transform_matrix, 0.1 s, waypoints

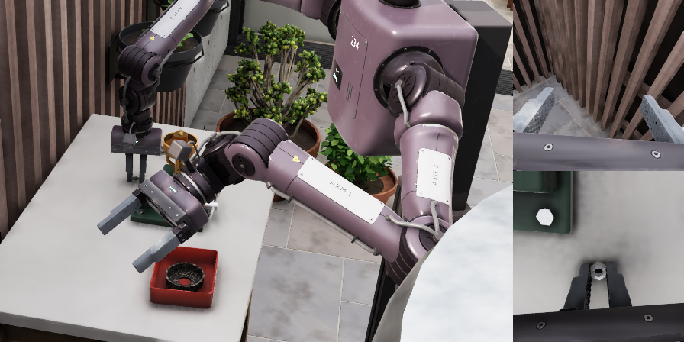R 502 -277 814, 0 -1 -100, 98 -18 0, 16. L 580 359 1092, 80 37 -47, 42 -91 0, 98. Base. Camera 662 1371 1839, -22 -83 -51, -97 21 9
right matrix: 0.182 0.983 -0.003 0.502 0.983 -0.182 -0.006 -0.277 -0.006 -0.002 -1.000 0.814; gripper: 0.016
left matrix: 0.427 0.421 0.800 0.580 0.198 -0.907 0.371 0.359 0.882 0.000 -0.471 1.092; gripper: 0.098
base: 0.000 0.000 0.000

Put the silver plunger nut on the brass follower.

right matrix: 0.189 0.982 0.000 0.502 0.982 -0.189 -0.004 -0.276 -0.004 0.001 -1.000 0.833; gripper: 0.000
left matrix: 0.427 0.421 0.800 0.580 0.199 -0.907 0.371 0.360 0.882 0.001 -0.471 1.091
